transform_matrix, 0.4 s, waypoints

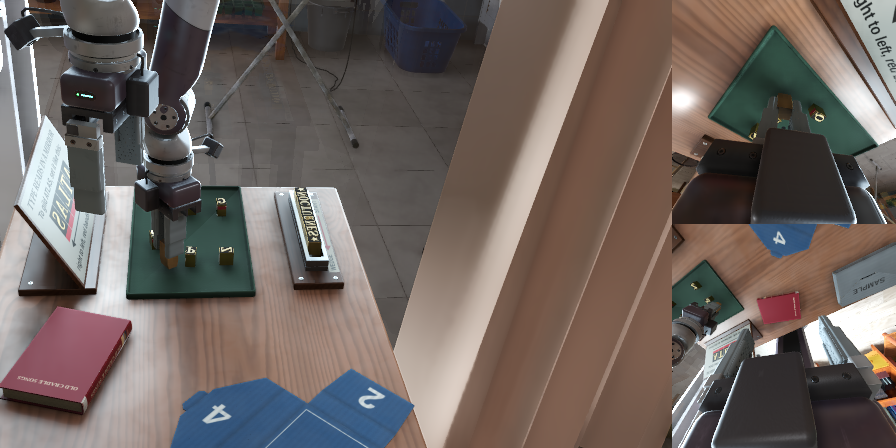R 349 -23 1088, 0 0 -100, 0 -100 0, 94. L 326 231 828, 0 0 -100, -78 63 0, 19. Base. Camera 619 -662 1485, -5 84 -54, 99 13 12
right matrix: 1.000 0.000 -0.002 0.349 0.000 -1.000 -0.002 -0.023 -0.002 0.002 -1.000 1.088; gripper: 0.094
left matrix: -0.631 -0.775 -0.001 0.326 -0.775 0.631 -0.003 0.231 0.003 -0.001 -1.000 0.828; gripper: 0.019
base: 0.000 0.000 0.000

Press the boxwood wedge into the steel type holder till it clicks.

right matrix: 1.000 0.000 -0.001 0.349 0.000 -1.000 -0.001 -0.023 -0.001 0.001 -1.000 1.088
left matrix: -0.531 -0.847 0.001 0.356 -0.847 0.531 -0.003 0.235 0.002 -0.003 -1.000 0.878; gripper: 0.000
